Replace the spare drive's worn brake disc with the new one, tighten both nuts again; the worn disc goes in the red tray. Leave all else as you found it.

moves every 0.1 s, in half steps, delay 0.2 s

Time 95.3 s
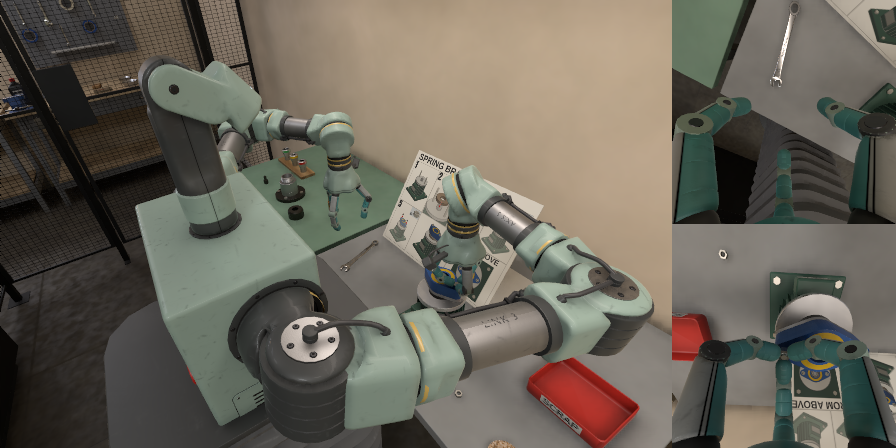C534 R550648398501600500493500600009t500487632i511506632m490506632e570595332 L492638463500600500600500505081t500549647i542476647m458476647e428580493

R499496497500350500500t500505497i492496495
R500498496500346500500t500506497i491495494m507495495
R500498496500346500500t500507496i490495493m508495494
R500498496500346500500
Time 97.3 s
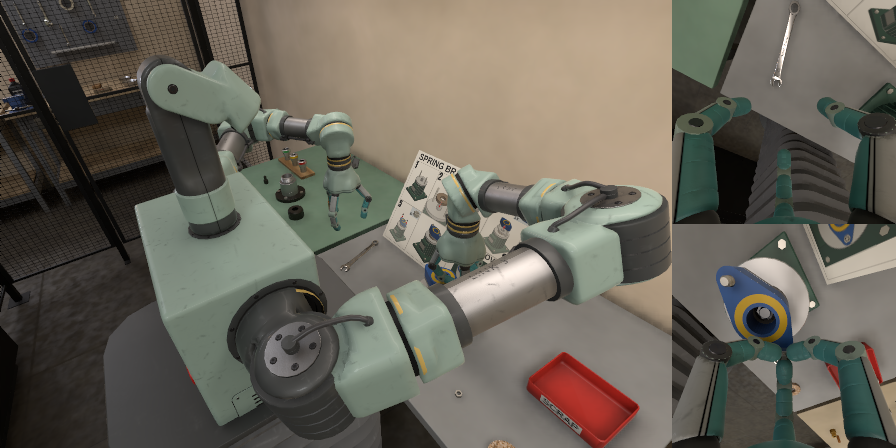C534 R550647398501600500595499468008t500488632i510506633m490506632e568566334 L492638463500600500600500505081t500549647i542476647m458476647e428580493

R499498497500362500500t500505497i491497494m506495495
R499498497500444500500t500502499i497499498m502498499
R499498497500540500500t500499500i501500500m500501500
R499498497500616500500t500498500i502501500m498501500
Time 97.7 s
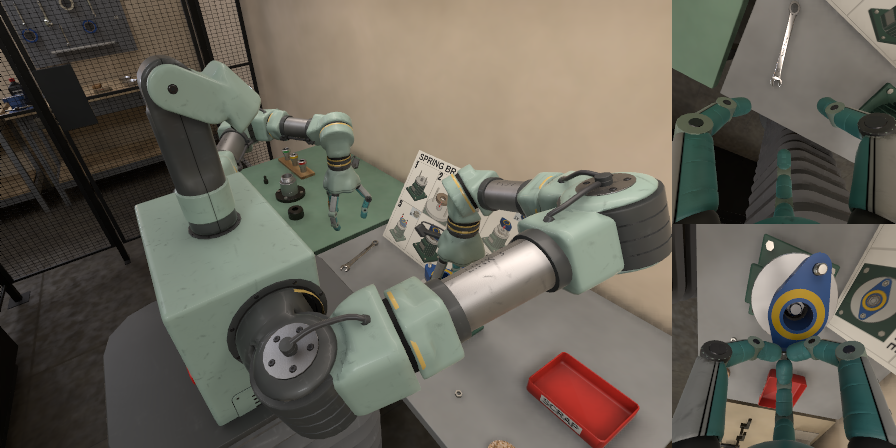C534 R550647398500600500591500542008t500488632i510506633m490506632e568563335 L492638463500600500600500505081t500549647i542476647m458476647e428580493

R499500497500646500500t500496500i503502500m497502500
R499500497500654500500t500495500i504503500m496502500
R500500496500654500500t500494500i505503500m495502500
R499498497501654498500t500497500
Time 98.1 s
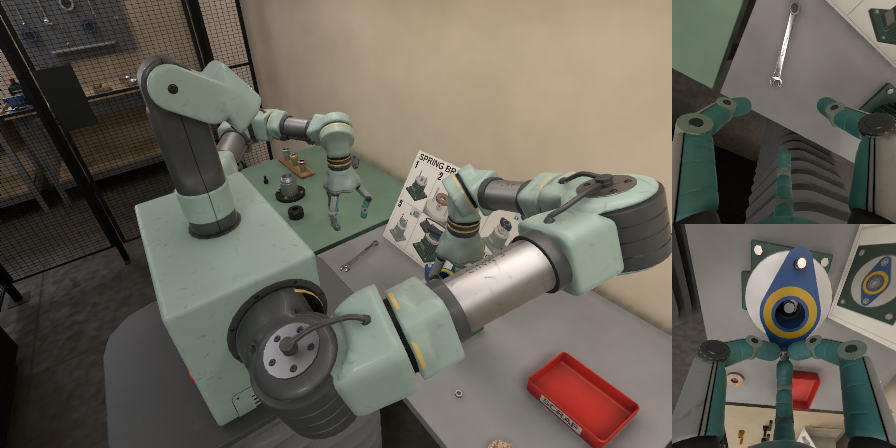C534 R550647399500600500600500494013t500485632i512507633m488508633e568566334 L492638463500600500600500505081t500549647i542476647m458476647e428580493

R499496497501654498500i502501500m498501500
R498496496503654499500
R498496496503654499500
R498498496502654501500
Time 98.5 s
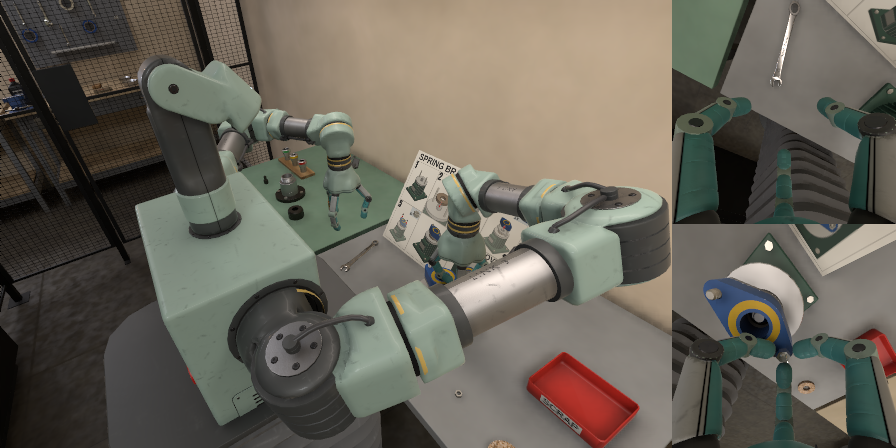C534 R550647399501600499558499419022t500481632i516510633m484510633e569569333 L492638463500600500600500505081t500549647i542476647m458476647e428580493

R499498497500654500500
R499498497500656500500e505540499
R499498497500656500500
R499498497501656498500
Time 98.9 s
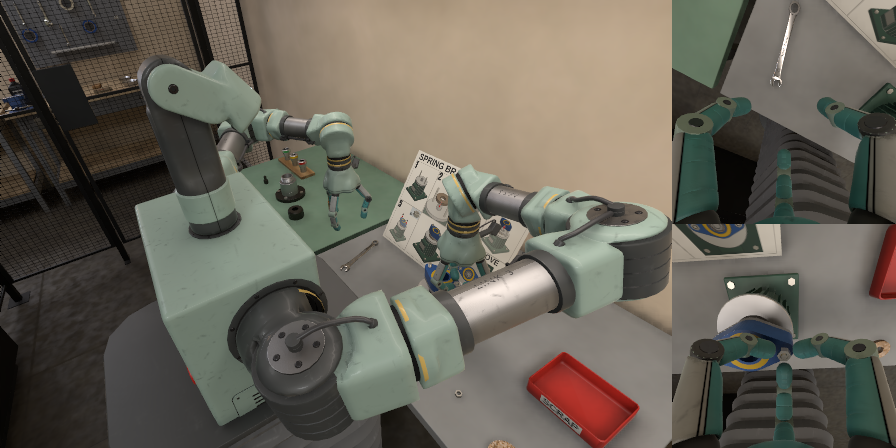C534 R550647398500600500484500401022t500481632i516510633m484510633e570573332 L492638463500600500600500505081t500549647i542476647m458476647e428580493

R499498497501654498500
R498498496501654498500
R498498496502654501500
R498498496502654501500
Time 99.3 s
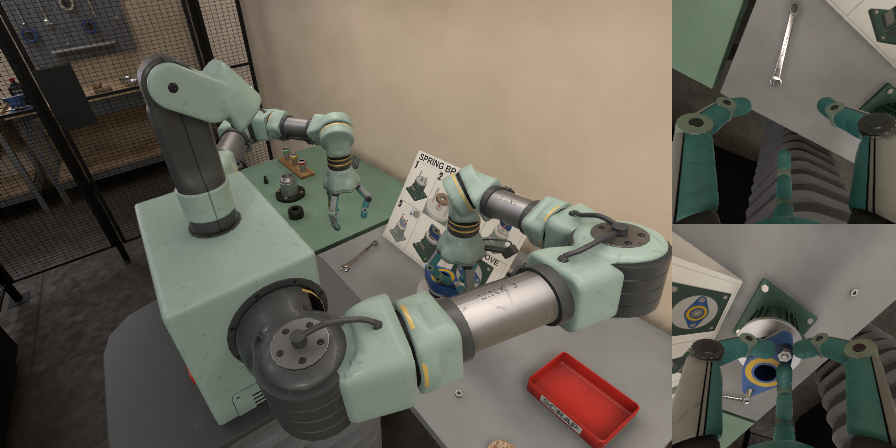C534 R550647399501600500408501461022t500481632i516510633m484510633e571581332 L492638463500600500600500505081t500549647i542476647m458476647e428580493

R499498497502654501500
R499498497500654500500
R499498497500654500500t500504500i496497500m503498500
R499498497500654500500t500505500m504497500
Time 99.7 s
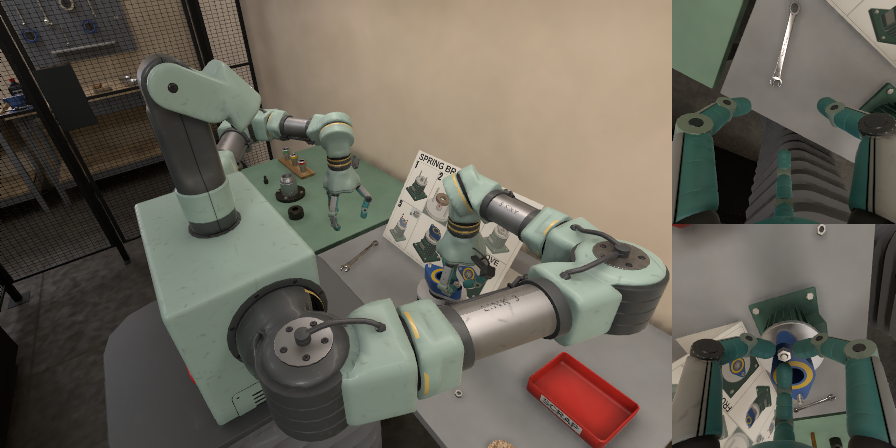C534 R550647398500600500412500547022t500481632i516510633m484510633e571587331 L492638463500600500600500505081t500549647i542476647m458476647e428580493

R499498497501646498500t500505500i496497500m504497500
R499498497501604498500t500504500i495497500m504497500
R498498496500556500500t500504501i499500500m505497500
Rt500499500
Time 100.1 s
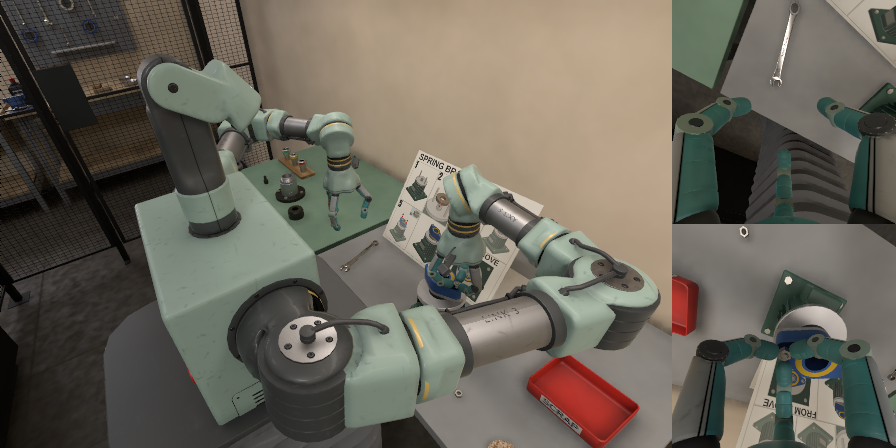C534 R550647398500600500479500598013t500486632i513507633m487507633e571594331 L492638463500600500600500505081t500549647i542476647m458476647e428580493

R499498497500504500500t500500499i498499498m501500499
Rt500503497i493496496m504498496
Rt500506496i491495494m507496494
R498498496500472500500t500505497i492495495
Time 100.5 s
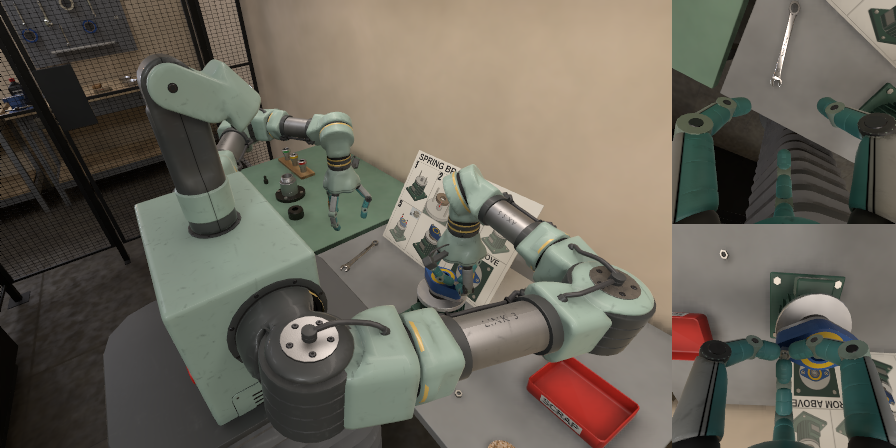C534 R550647398500600500494500600010t500486633i512507633m490506634e570594331 L492638463500600500600500505081t500549647i542476647m458476647e428580493

R499498497500426500500
R499498497500382500500
R499498497500356500500
R500498496500348500500t500505497i492496495m507495495
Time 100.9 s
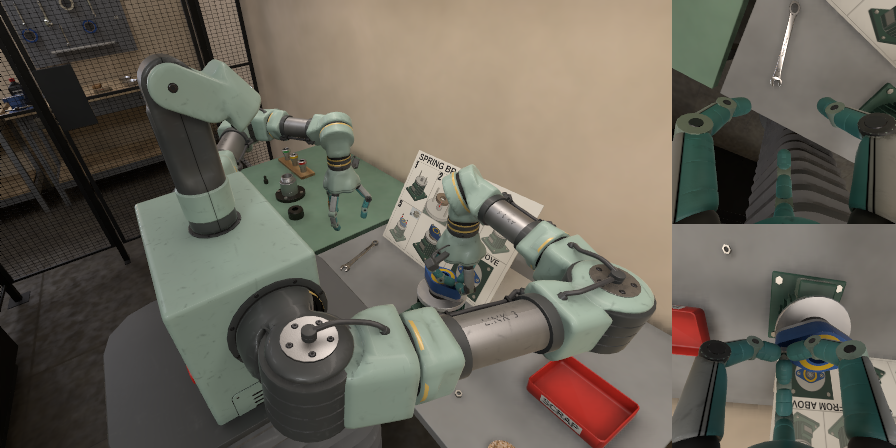C534 R550647398501600500480500598008t500488632i511506632m490506632e571593332 L492638463500600500600500505081t500549647i542476647m458476647e428580493

R500498496500346500500t500506497i491495494m508495494
R500498496500346500500t500507496i490495493m508494493
R500498496500346500500t500506496
R500498496498346499500
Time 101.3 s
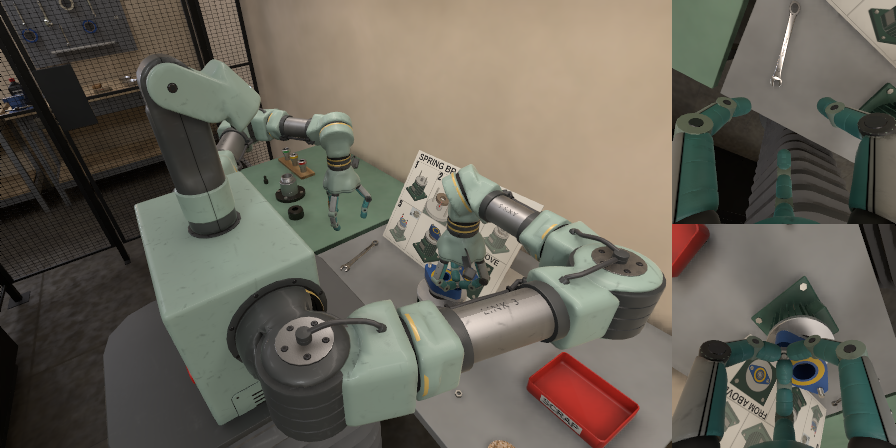C534 R550647399501600500413500550008t500488632i511506632m490506632e571586331 L492638463500600500600500505081t500549647i542476647m458476647e428580493

R500498496498346499500
R500498496498346499500
R500498496500346500500
R500498496500346500500
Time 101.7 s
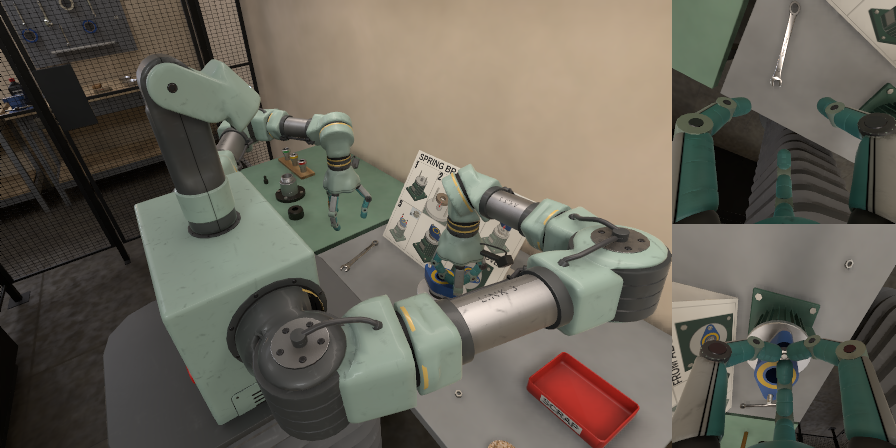C534 R550647398501600500407501464008t500488631i511506632m490506632e571579332 L492638463500600500600500505081t500549647i542476647m458476647e428580493

R500498496499346502500
R499498497500346500500
R499498497500346500500
R499498497500344500500
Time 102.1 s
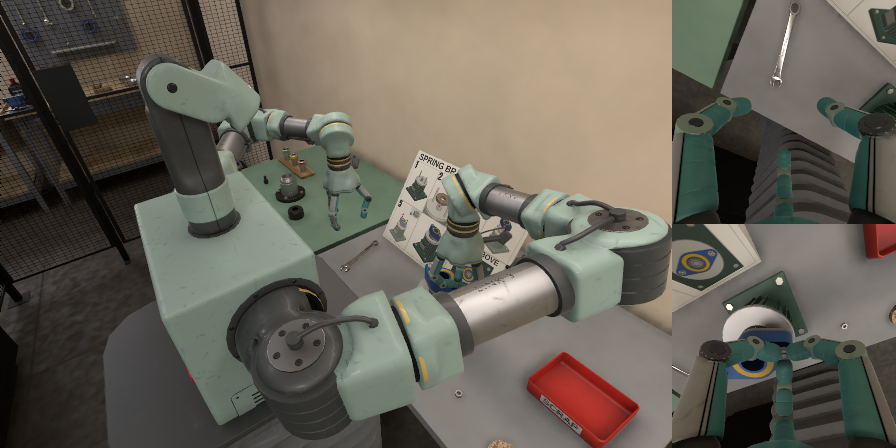C534 R550647398501600500469500405008t500488631i511506632m490506632e570573332 L492638463500600500600500505081t500549647i542476647m458476647e428580493

R501498498498344499500
R501498498498346499500
R499498497500346500500
R499498497500346500500
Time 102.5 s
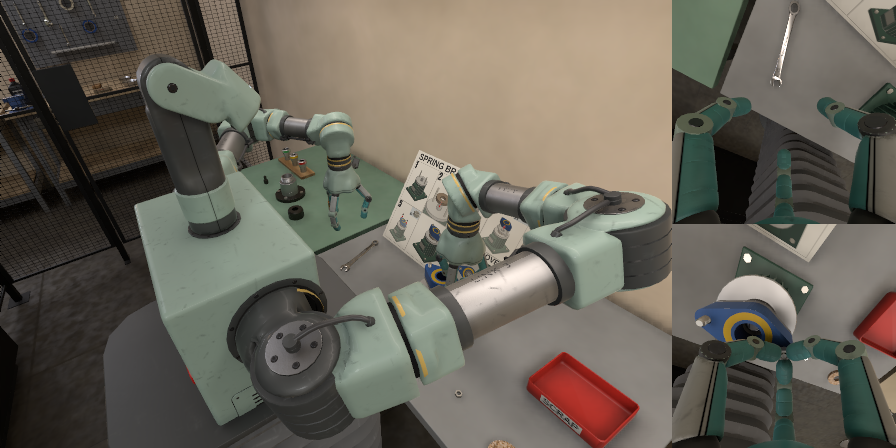C534 R550647398501600500564499423008t500488631i511505632m490506632e569567334 L492638463500600500600500505081t500549647i542476647m458476647e428580493

R499498497500346500500
R499498497500346500500m508492493
R499498497500346500500
R499498497500398500500t500503498i495498497m504496497
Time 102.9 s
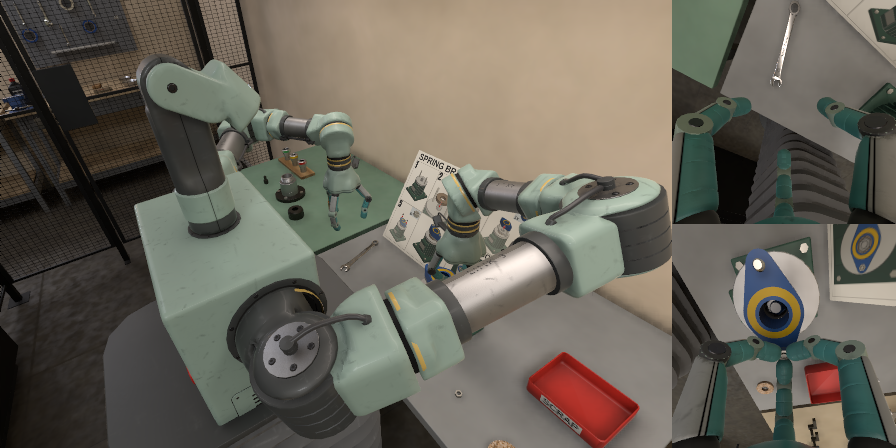C534 R550647398501600500600499500008t500488631i511505632m490506632e568563334 L492638463500600500600500505081t500549647i542476647m458476647e428580493

R499500497500492500500t500501500i499500500m501500500
R499500497500582500500t500499500i501501500m499501500
R499500497500634500500t500497500i503502500m497502500
R499500497500652500500t500495500i504502500m496502500e508530495
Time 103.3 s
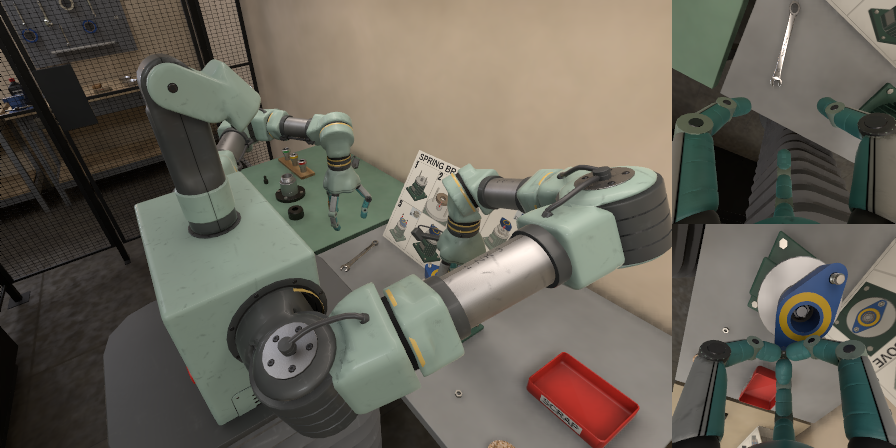C534 R550647398501600500587499550008t500488632i511505632m490506632e567562335 L492638463500600500600500505081t500549647i542476647m458476647e428580493

R499500497500656500500t500494500i505503500m495503500
R499498497502656501500i504503500
R499496497503656499500t500498501i502502500
R498496496503656499500
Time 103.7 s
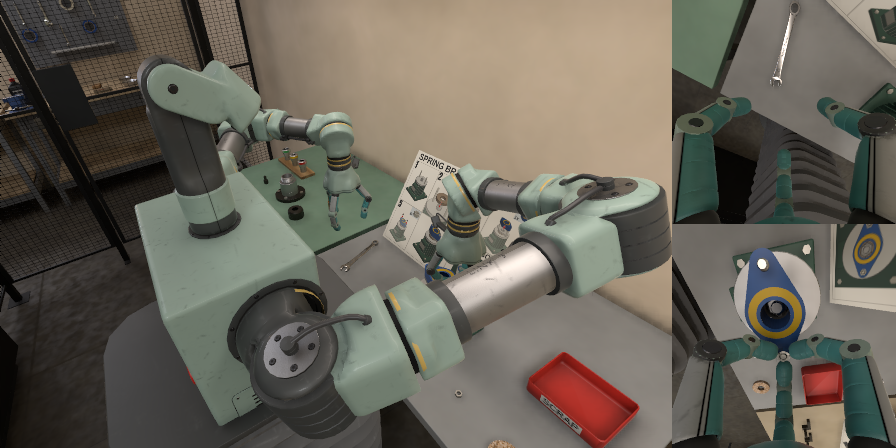C534 R550647398500600500596499472016t500483632i514507632m487508632e568566334 L492639463500600500600500505081t500549647i542476647m458476647e428580493

R498498496500654500500
R498498496500654500500
R499498497500654500500
R499498497501654498500
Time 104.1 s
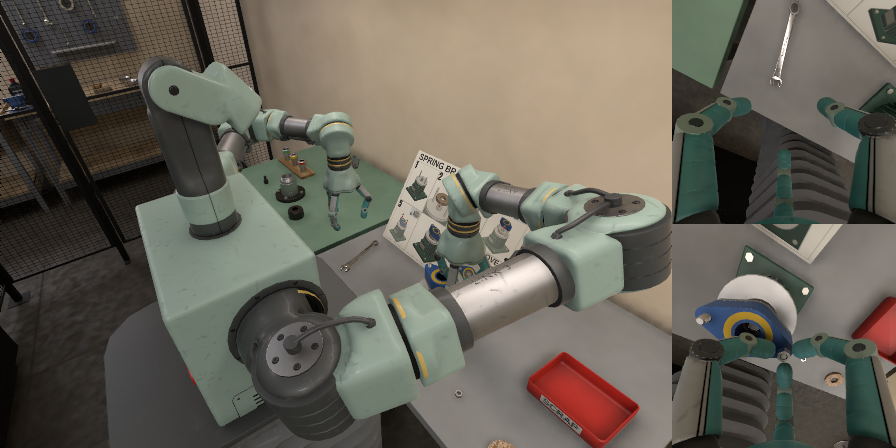C534 R550647398501600500538500408021t500481633i516509632m484510632e569570333 L492638463500600500600500505081t500549647i542476647m458476647e428580493

R499498497500654500500
R499498497501654498500
R499498497503654499500
R498498496503654499500
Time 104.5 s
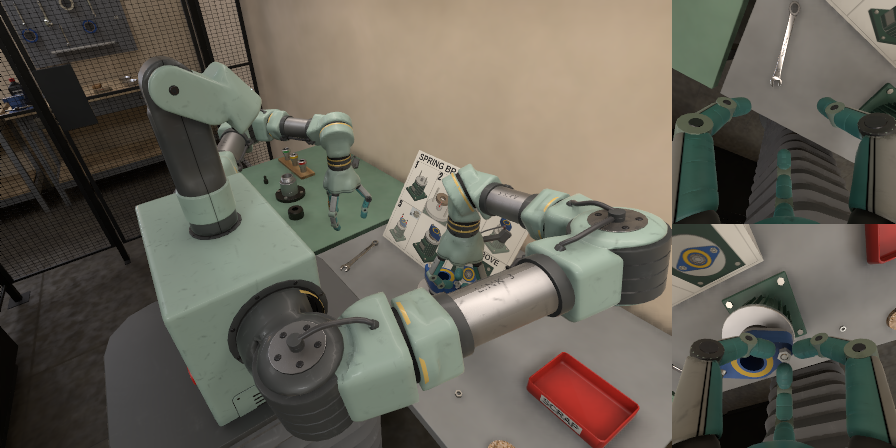C534 R550647399500600500443500418021t500481633i516509632m484510632e570576332 L492638463500600500600500505081t500549647i542476647m458476647e428580493

R498498496502654501500
R499498497500654500500
R499498497500654500500
R499498497500654500500
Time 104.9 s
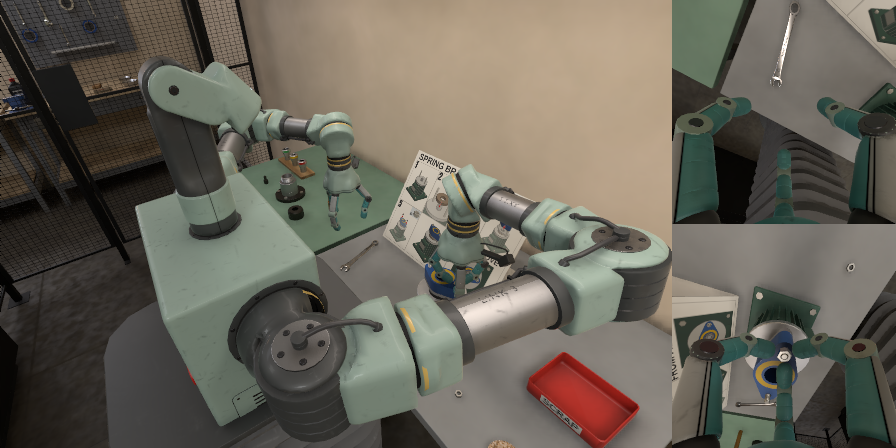C534 R550647398500600500400500492021t500481633i516509632m484510632e571582331 L492638463500600500600500505081t500549647i542476647m458476647e428580493

R498498496500654500500
R499498497502656501500t500506500i496498500m503497500e498550499
R499498497501656498500
R499498497501628498500i496498500m504497500
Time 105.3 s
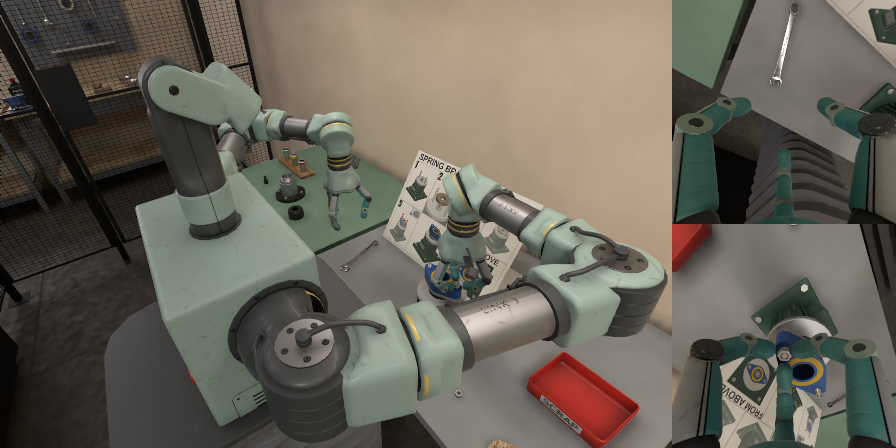C534 R550647398500600500424500565021t500481633i516509632m484510632e571587331 L492638463500600500600500505081t500549647i542476647m458476647e428580493

R498498496500580500500t500504500i496498500m504498500
Rt500499500i496498500m504498500
R499498497i501500500m504498500
Rt500502499i498499499m502499499
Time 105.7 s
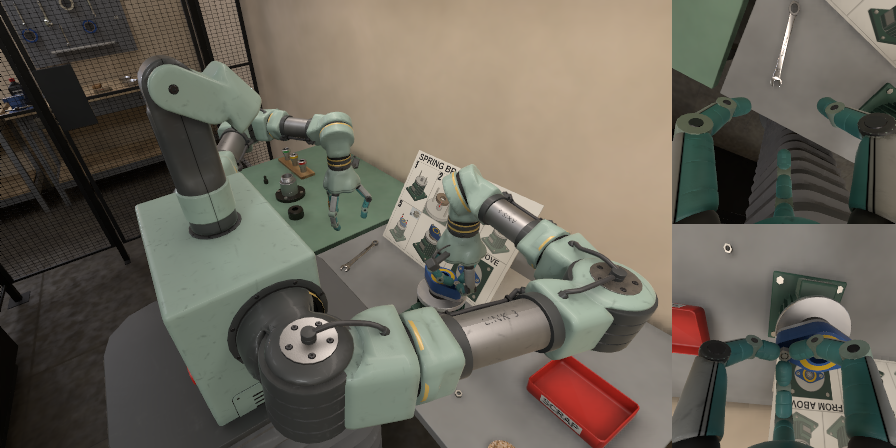C534 R550647398501600500490500599012t500487633i513507633m488507632e571593332 L492638463500600500600500505081t500549647i542476647m458476647e428580493

Rt500505497i495497496m505498496
Rt500507497i492496495m506497495
Rt500505497
R499498497501474498500i493496495
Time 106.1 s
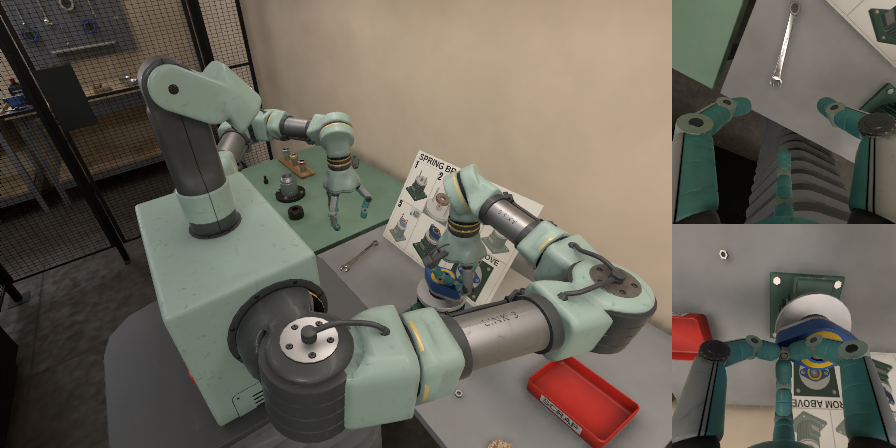C534 R550647398500600500494500600009t500487632i512507633m490506632e571594331 L492638463500600500600500505081t500549647i542476647m458476647e428580493

R499498497500426500500m506496495
R499498497500380500500
R499498497500356500500
R498498496500348500500t500505497i491496494m507495495
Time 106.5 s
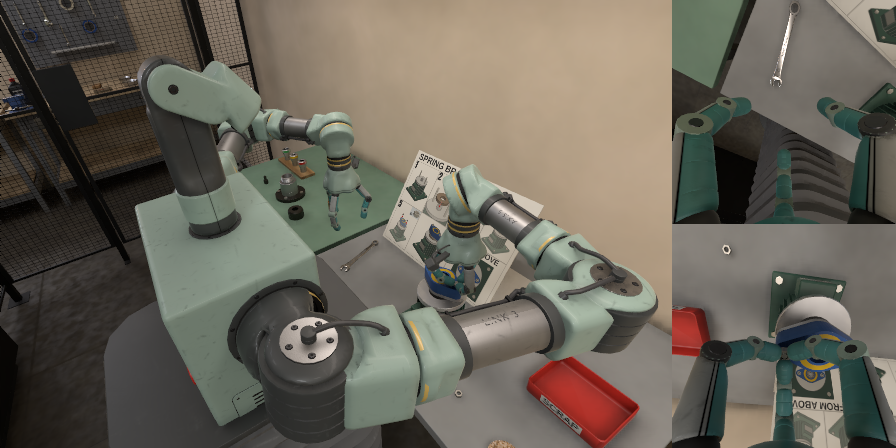C534 R550647398500600500480500598008t500488632i511506632m490506632e571593331 L492638463500600500600500505081t500549647i542476647m458476647e428580493

R498498496500346500500t500506496i490496493m508494494
R498498496500346500500t500507495i489495492m509494493
R499498497500346500500t500507496i489495493
R499498497500346500500
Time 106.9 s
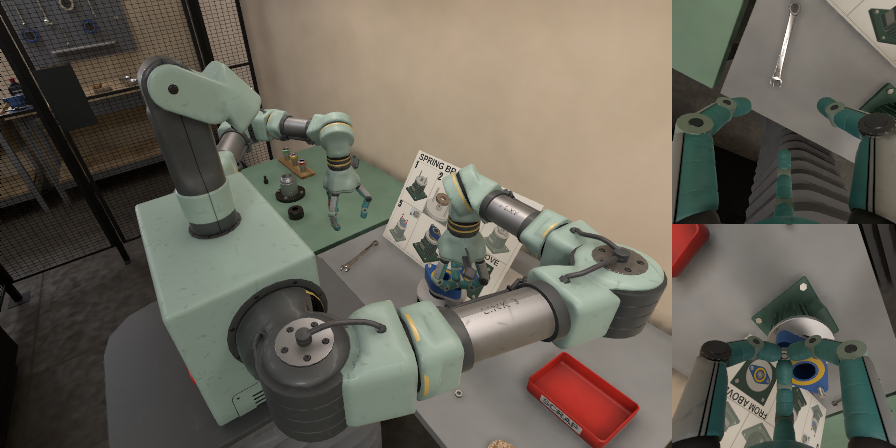C534 R550647399500600500413500550008t500488632i511506632m490506632e571586331 L492638463500600500600500505081t500549647i542476647m458476647e428580493

R500498496500346500500
R500498496500346500500
R500498496500346500500
R500498496500346500500
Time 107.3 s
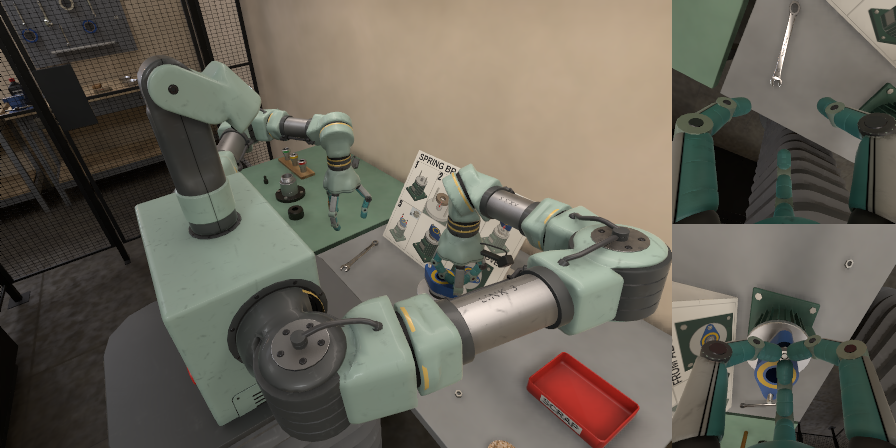C534 R550647399500600500411500454008t500489632i511506632m490507632e571577332 L492638463500600500600500505081t500549647i542476647m458476647e428580493

R500498496500346500500
R500498496500346500500
R500498496500346500500
R500498496500346500500i489496493m509493493
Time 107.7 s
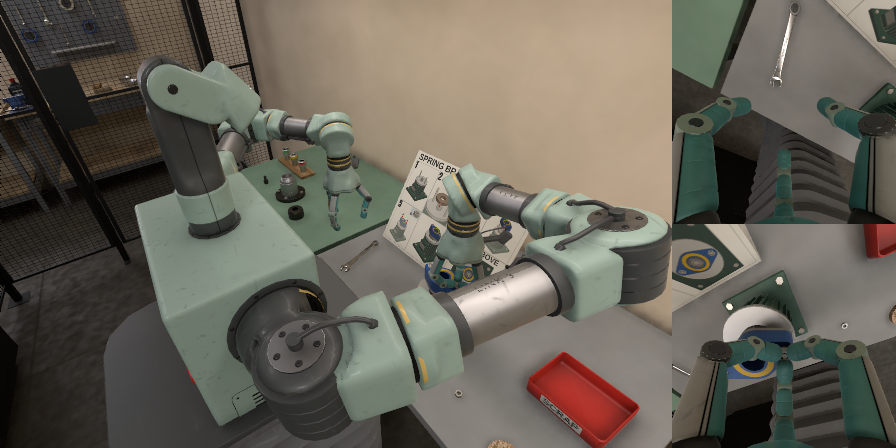C534 R550647398500600500469500405008t500489632i511506632m490507632e570573332 L492638463500600500600500505081t500549647i542476647m458476647e428580493

R500498496500346500500
R501498498500344500500
R501498498500344500500
R499498497500346500500
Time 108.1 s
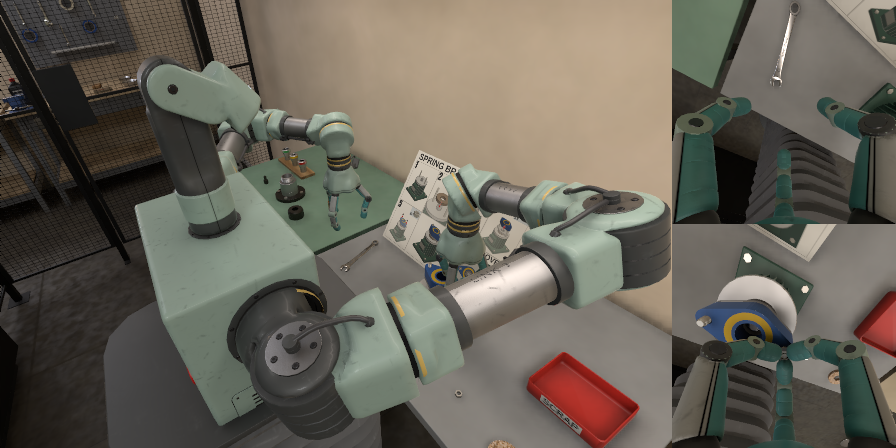C534 R550647398500600500554500416008t500488632i511506632m490506632e569568333 L492638463500600500600500505081t500549647i542476647m458476647e428580493

R499498497500346500500
R499498497500346500500
R499498497500346500500i489497492m508493493
R499496497500372500500
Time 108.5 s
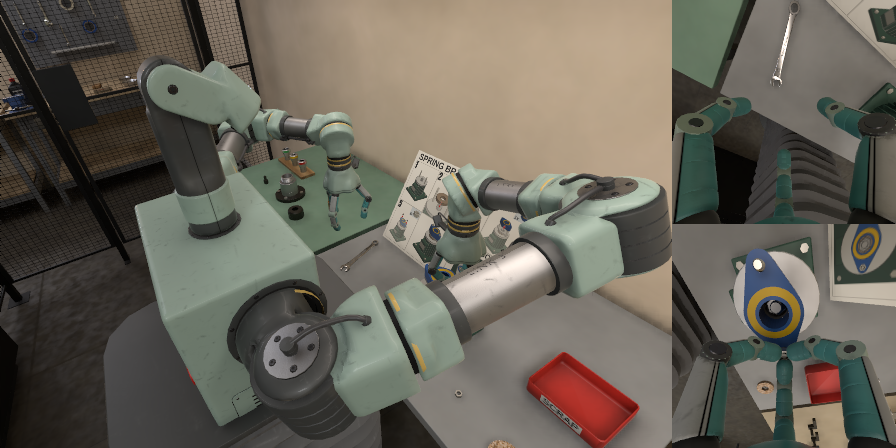C534 R550647398500600500600500500008t500488632i511506632m490506632e568564335 L492638463500600500600500505081t500549647i542476647m458476647e428580493

R499496497500420500500
R499494497500464500500
R499490497
R499488497t500504497i493499496m506495496
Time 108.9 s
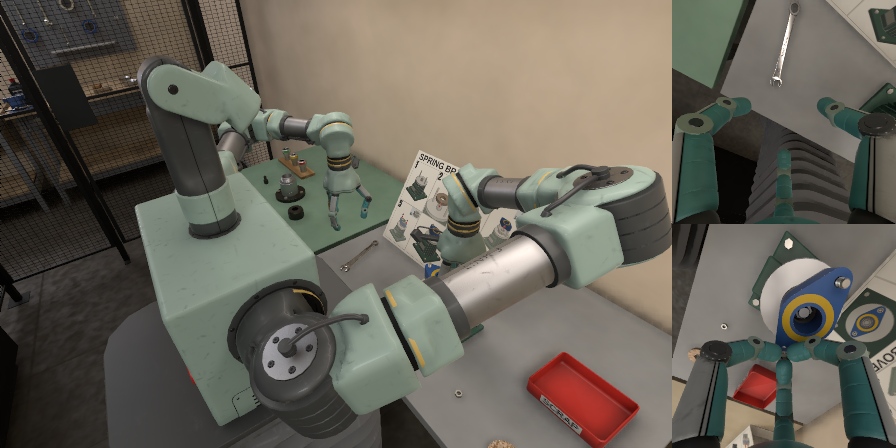C534 R550647398500600500580500561007t500488632i510506632m490506632e567562335 L492638463500600500600500505081t500549647i542476647m458476647e428580493

R499484497
R499482497
R499480497i494497496
R498484496
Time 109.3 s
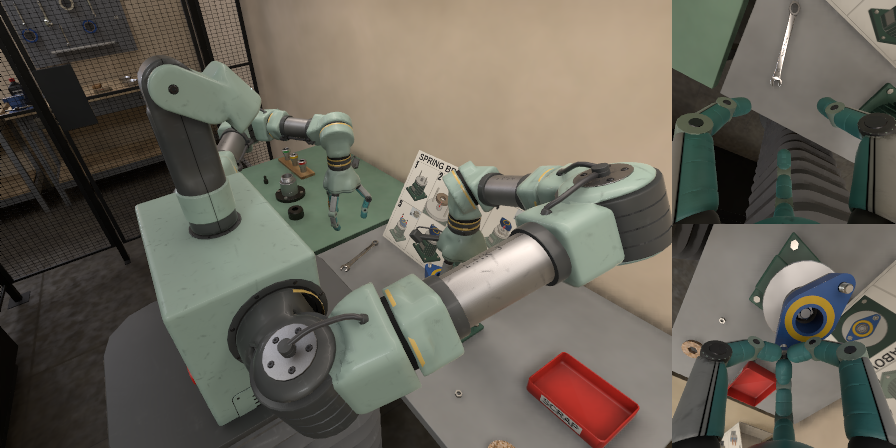C534 R550645398500600500577500564008t500488632i509508632m490506632e567560335 L492638463500600500600500505081t500549647i542476647m458476647e428580493

R498490496
hold
hold
hold
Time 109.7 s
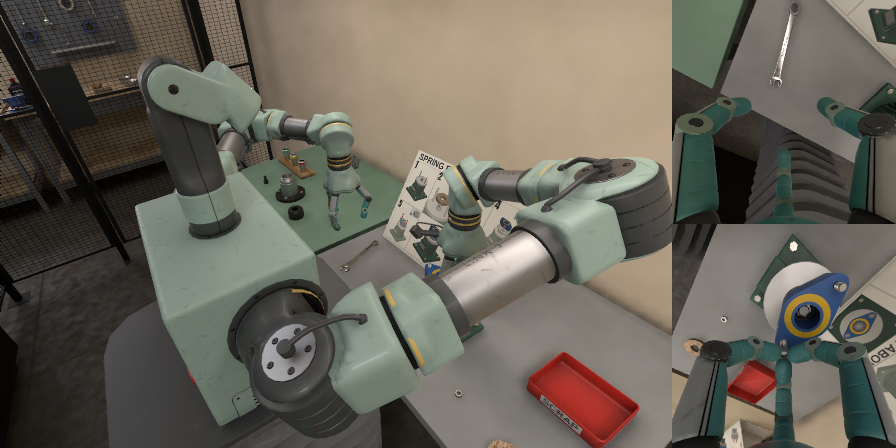C534 R550643398500600500577500564008t500488632i509508632m490506632e566559334 L492638463500600500600500505081t500549647i542476647m458476647e428580493

R500486496
R501474491500506500500
R508466463500528500500
R517470429500554500500
R526482394500582500500
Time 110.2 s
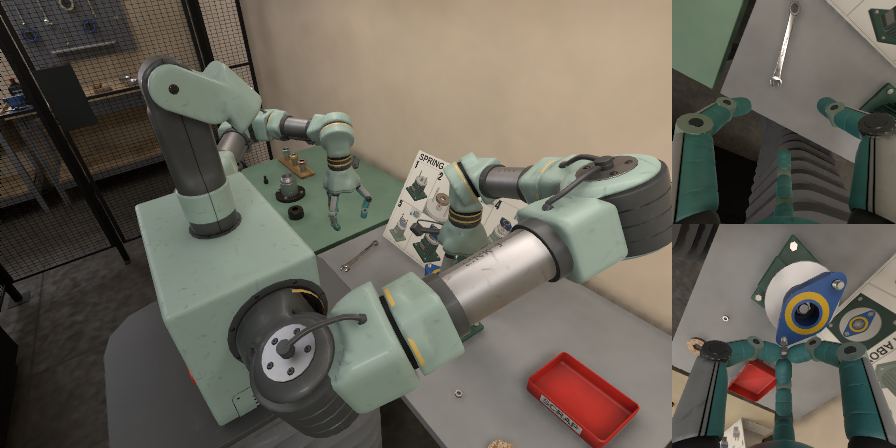C534 R550641398500600500578500563008t500488632i509508632m490506632e566558334 L492638463500600500600500505081t500549647i542476647m458476647e428580493

R531496374500598500500
R532520372500614500500t500505496i495496496m506496494
R528544382500622500500t500506496i494495496m507496494
R522578408500626500500t500507495i493494495m509495493
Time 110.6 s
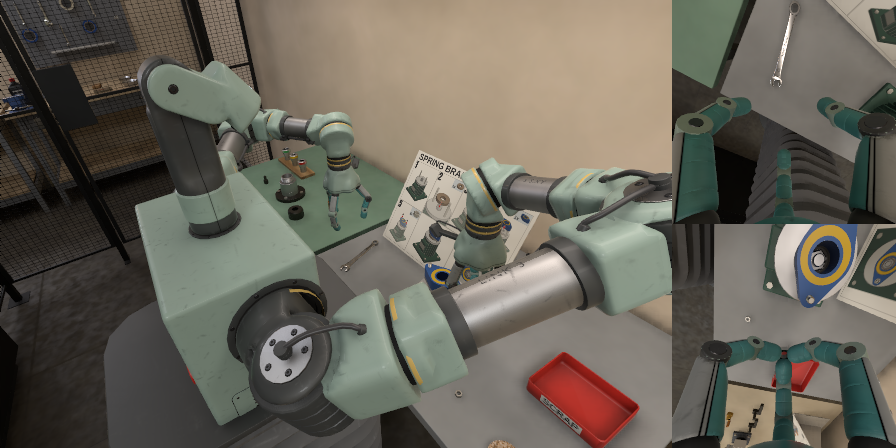C534 R554638382500600500598500522008t500488632i509508632m490505632e569556319 L492638463500600500600500505081t500549647i542476647m458476647e428580493

R516602435500624500500i492494494m509495493
R509624457500618500500
R505630473501610498500
R504622481501590498500i492493494
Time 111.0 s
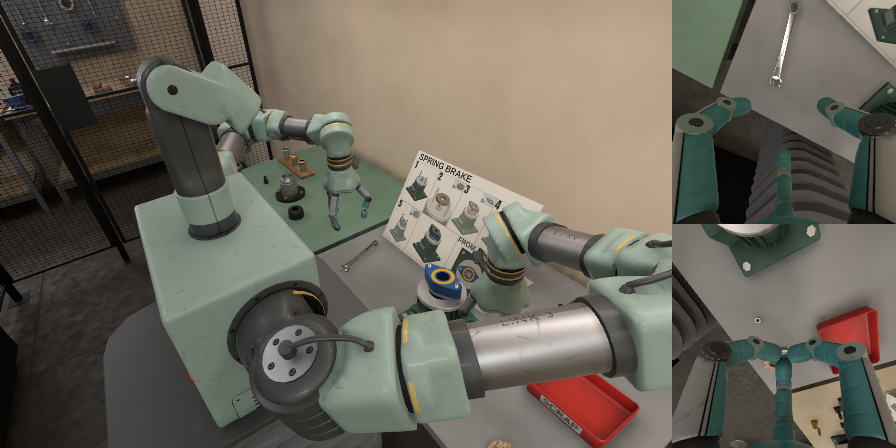C534 R558651367500600500588500452007t500488632i509508632m490505632e572565303 L492638463500600500600500505081t500549647i542476647m458476647e428580493

R501608487501570498500
R501586491500542500500
R499568495
R499554497501506498500t499506496i494494495m508496494
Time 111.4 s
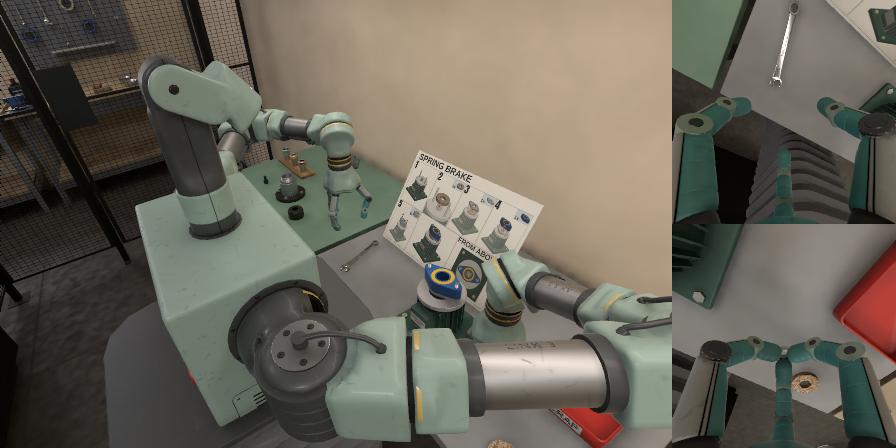C534 R559674364500600500551500414007t500488632i509507632m490505632e574585301 L492638463500600500600500505081t500549647i542476647m458476647e428580493

R499550497501502498500
R499548497
R498544496
R498532499
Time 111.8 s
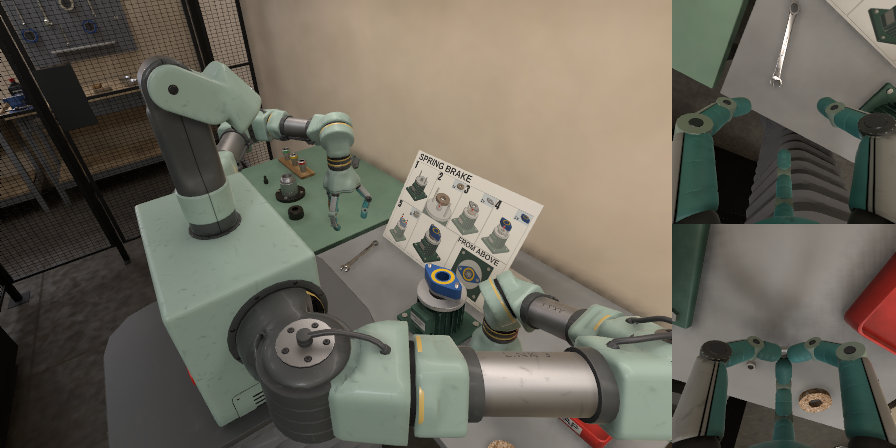C534 R559683363500600500548499413007t500488632i509507632m490505632e574592303 L492638463500600500600500505081t500549647i542476647m458476647e428580493

R498520499
hold
R499502497
Rt499507495i494493495m509496494
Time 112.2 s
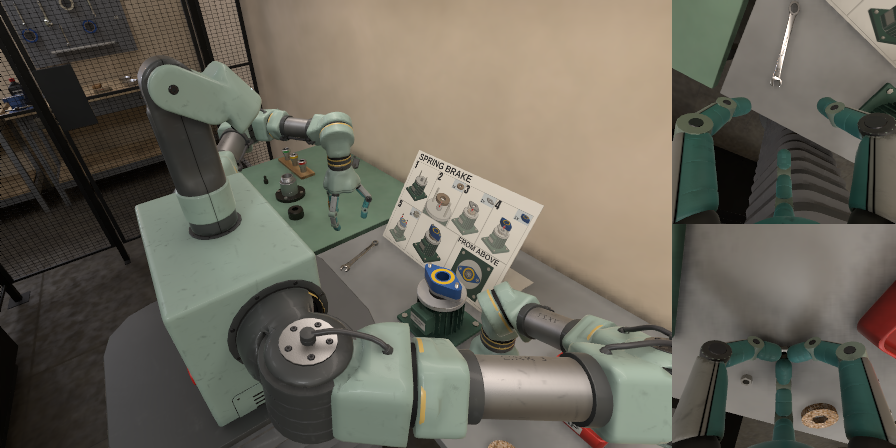C534 R559688364501600500548500412007t500488632i509507632m490505632e573595303 L492638463500600500600500505081t500549647i542476647m458476647e428580493

Ri493492494m510496493
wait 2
Rt500504497i496496497m505498497 L506498490500498500500
R499498497t500501500i499500500m501500500 L515498479500496500500
R499488497t500498500i501501500m499501500 L535496458500490500500
